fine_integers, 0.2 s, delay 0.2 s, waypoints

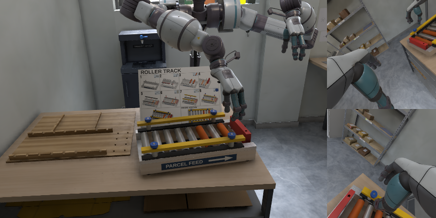R 897 0 1064, 5 4 -100, 98 19 5, 58, tips 21 19 153, 34 97 154, 9 97 155. L 525 378 1180, 0 0 -100, -100 0 0, 119, tips 21 14 152, 30 -130 154, 6 -130 154. Base. Camera 1812 -271 1512, -91 1 -42, 4 100 -5
89728,-38,106379,19926,24081,906,5767,2105,1921,15320,3380,9726,15438,884,9729,15479,52456,37842,117978,22209,-22208,14,11900,2142,1369,15188,2988,-12962,15359,580,-13014,15447,0,0,0

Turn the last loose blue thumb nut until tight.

86082,-13,115539,19947,24128,826,7979,2105,821,15320,3380,10826,15438,884,10829,15479,52403,37806,117937,22215,-22211,0,11900,2135,1350,15194,2995,-12958,15361,581,-13009,15449,1,5,-8
